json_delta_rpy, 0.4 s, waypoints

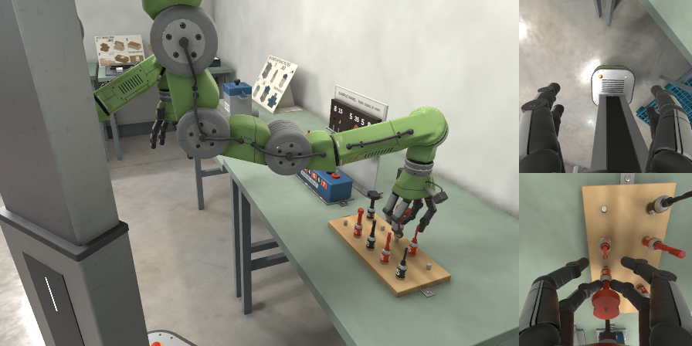R 379 -589 78, 0 0 -100, -78 62 0, 45, tips 18 -31 147, 18 30 147, -18 13 142, -18 -12 142. L 307 82 167, 0 0 -100, 0 -100 0, 126, tips 18 74 147, 18 -74 147, -18 -74 147, -18 74 147. Base. Camera -438 -663 588, 77 46 -44, 52 -86 0

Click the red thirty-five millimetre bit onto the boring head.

{"right": {"position": {"x": 10.8, "y": 16.0, "z": 74.5}, "index": {"index_x": 0.0, "index_y": 0.3, "index_z": 0.1}, "middle": {"middle_x": 0.0, "middle_y": -14.0, "middle_z": -6.9}, "ring": {"ring_x": 0.0, "ring_y": 14.0, "ring_z": -6.9}}, "left": {"position": {"x": -0.4, "y": 0.4, "z": 0.0}, "rotation": {"roll": -0.1, "pitch": 0.0, "yaw": 0.0}}}
